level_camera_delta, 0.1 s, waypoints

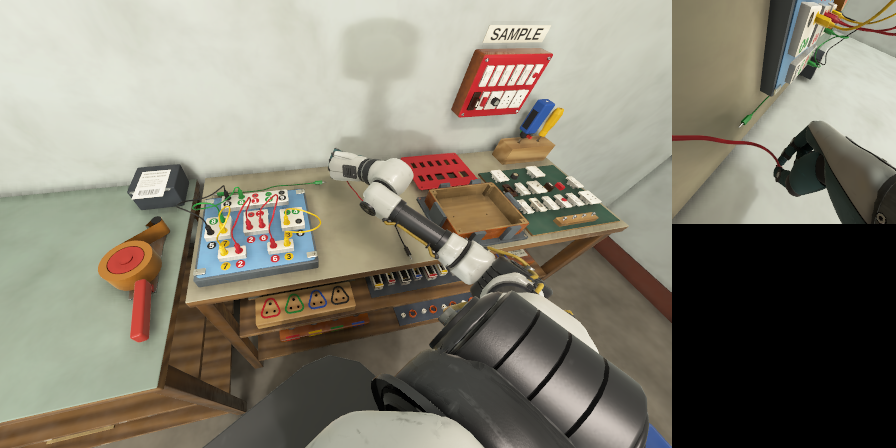R 38 459 625, -5 30 95, -99 12 -9, 0, tips 15 38 123, 16 55 125, 6 44 68, -10 41 61, -21 40 55. Base. Head -38 46. Camera 578, 4 77 64, 100 -5 0

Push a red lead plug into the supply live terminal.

R454502483494481507500t501502500i500497499m500500500r500500500l500500500 B500500500 E501500
